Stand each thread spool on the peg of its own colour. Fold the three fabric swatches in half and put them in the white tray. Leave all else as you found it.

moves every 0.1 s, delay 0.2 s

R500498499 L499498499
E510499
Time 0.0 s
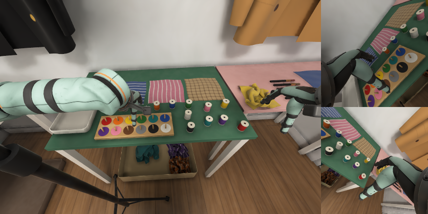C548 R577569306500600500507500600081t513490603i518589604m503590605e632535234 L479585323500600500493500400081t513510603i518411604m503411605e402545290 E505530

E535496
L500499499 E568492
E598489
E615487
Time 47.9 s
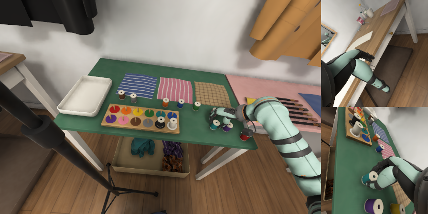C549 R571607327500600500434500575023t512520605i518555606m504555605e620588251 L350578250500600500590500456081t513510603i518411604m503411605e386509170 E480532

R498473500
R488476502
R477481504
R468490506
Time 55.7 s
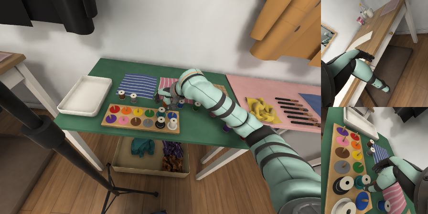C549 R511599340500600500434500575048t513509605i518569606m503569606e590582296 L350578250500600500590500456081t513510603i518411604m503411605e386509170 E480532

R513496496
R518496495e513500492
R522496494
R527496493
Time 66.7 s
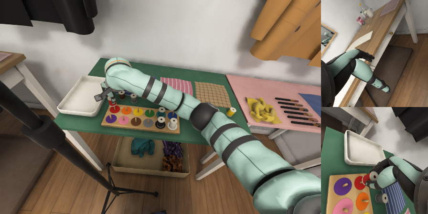C549 R456598343500600500434500575022t513520604i518553606m504555605e542574308 L350578250500600500590500456081t513510603i518411604m503411605e387509169 E480532

R502498499
R503498499
hold
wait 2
R501500500
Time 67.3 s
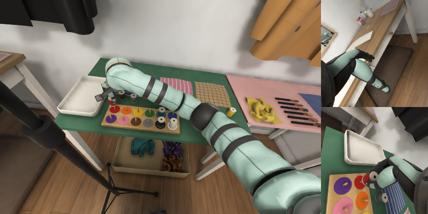C549 R457598343500600500434500575022t513520604i518553606m504555605e542574308 L350578250500600500590500456081t513510603i518411604m503411605e387509169 E480532

R501502500
R501503500
R501504500
R502504499
R502504499
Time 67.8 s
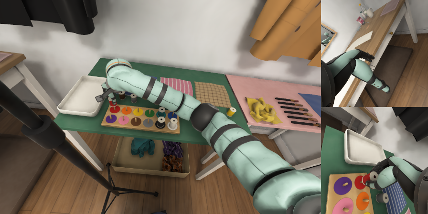C549 R457599343500600500434500575022t513520604i518553606m504555605e542575308 L350578250500600500590500456081t513510603i518411604m503411605e387509169 E480532

R501504499
R501504499
R501504499
R501504499
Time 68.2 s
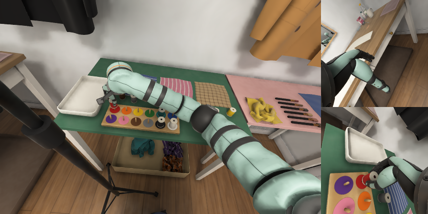C549 R457602343500600500434500575022t513520604i518553606m504555605e543576307 L350578250500600500590500456081t513510603i518411604m503411605e387509169 E480532

R502504499
R502504499
R501503499
R501503499
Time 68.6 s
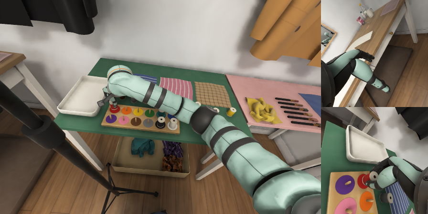C549 R457605343500600500434500575022t513520604i518553606m504555605e543577307 L350578250500600500590500456081t513510603i518411604m503411605e387509169 E480532

R501503499
R501502499
R501501499
hold
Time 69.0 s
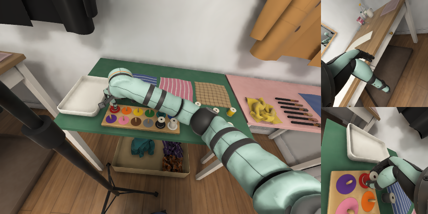C549 R457607343500600500434500575022t513520604i518553606m504555606e543578306 L350578250500600500590500456081t513510603i518411604m503411605e387509169 E480532

hold
hold
Rt501506499i500495499m500498499
Rt500499500i500499500m500499500
Ri500501500m500501500
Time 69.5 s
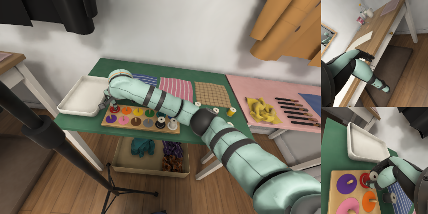C549 R457608343500600500434500575022t513520604i518553606m504555606e543579306 L350578250500600500590500456081t513510603i518411604m503411605e387509169 E480532

Rt500499500i500502500m500502500
Rt500498500i500502500m500503500
Rt500497500i500503500m500503500
Rt500492500i500510500m500509500
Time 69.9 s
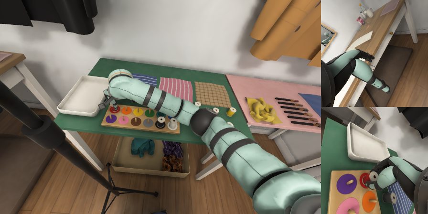C549 R457608343500600500434500575026t512518605i518556606m504557606e543579306 L350578250500600500590500456081t513510603i518411604m503411605e387509169 E480532

Rt500490500i500514500m500512500
Rt500493500i499511499
Rt500497500
hold
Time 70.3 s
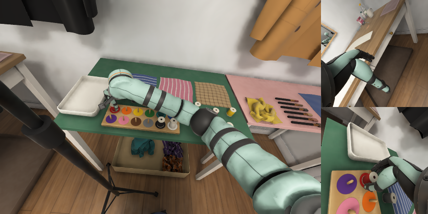C549 R457608343500600500434500575043t512510605i518566606m504566606e543579306 L350578250500600500590500456081t513510603i518411604m503411605e387509169 E480532

Ri500501500
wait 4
R502497500
R502495500
R501492499
R501490499
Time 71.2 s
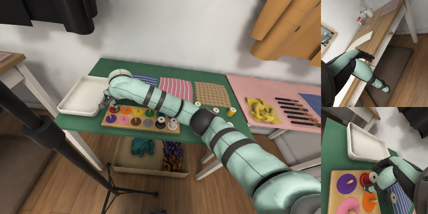C549 R457607343500600500434500575049t512509605i518570605m504570606e543578306 L350578250500600500590500456081t513510603i518411604m503411605e387509169 E480532

R501488499
R501487499
R501487500
R502488500
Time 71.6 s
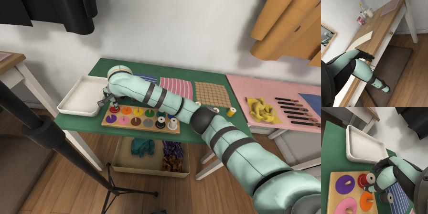C549 R457604343500600500434500575049t512509605i518570605m504570606e543577307 L350578250500600500590500456081t513510603i518411604m503411605e387509169 E480532

R502491499
hold
hold
hold
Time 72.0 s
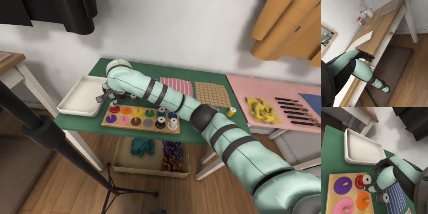C549 R457599343500600500434500575049t512509605i518570605m504570606e543575308 L350578250500600500590500456081t513510603i518411604m503411605e387509169 E480532

R503498499
R506498499
R510497498
R515496497
R520496497
